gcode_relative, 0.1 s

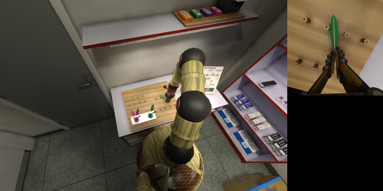R 464 -263 32, 0 0 -100, 30 -95 0, 1. Camera 42 163 1036, 49 -18 -85, -35 -94 0

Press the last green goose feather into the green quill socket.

G91 G1 X-0.4 Y0.7 Z2.1 A0.0 B0.0 C0.0 S0.0
